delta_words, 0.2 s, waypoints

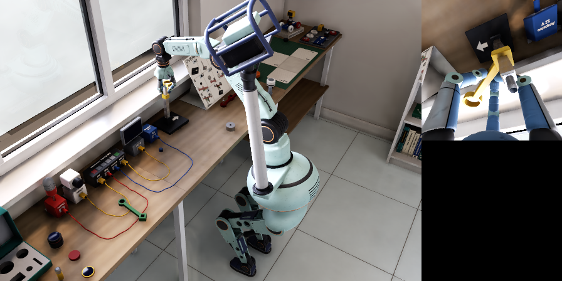R -234 1118 1776, -1 100 2, -100 -1 -1, 11, tips 0 -18 145, 7 9 144, -6 10 143. Base. Camera 1309, 0 63 78, 100 0 0

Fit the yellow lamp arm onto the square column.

R right 0 open 13t500490500i511505501m489505501
